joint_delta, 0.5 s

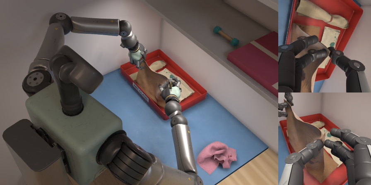R joints 34 24 -52 99 -10 -25 124, 666 72 195, 71 65 -26, 70 -70 16, 0, tips 0 -11 146, 23 19 146, 0 6 145, -23 20 146. L joints 103 44 -111 90 -61 -13 -39, 697 292 203, 47 5 -88, 88 9 47, 0, tips 0 13 146, 23 -21 147, 0 -2 139, -23 -32 147. Torso joints 772. Base. Camera -284 -606 1349, 50 47 -73, 69 -73 1

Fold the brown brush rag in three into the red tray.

R461464507546589388545499t500504499i500500500m500492496r500500500 L516495502503470514528500t500495498i500500500m500507496r500499501 B500500500
